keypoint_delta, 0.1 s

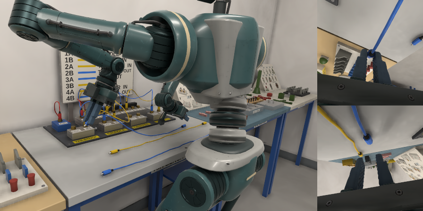R 151 355 1132, 56 56 61, -74 1 67, 22. L -224 266 766, -34 89 -30, 81 11 -57, 12. Base. Camera 408, 1 25 97, 100 -6 0

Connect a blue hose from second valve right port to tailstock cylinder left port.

R502514501496500505494500503 L500500500490499507510502493 B500500500
